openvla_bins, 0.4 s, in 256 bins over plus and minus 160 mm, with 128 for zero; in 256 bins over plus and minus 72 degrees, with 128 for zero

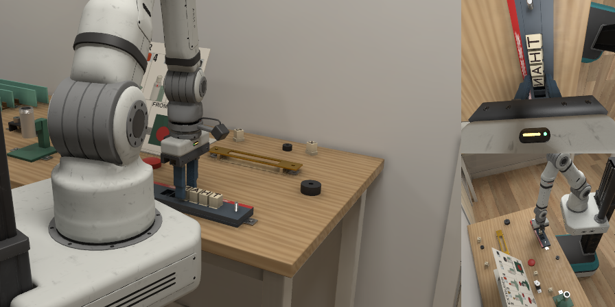R -93 75 1162, -2 94 35, -50 29 -82, 31. Base. Camera 513, 2 -94 -35

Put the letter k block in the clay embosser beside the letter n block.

129 116 124 128 128 128 74 128 128 128
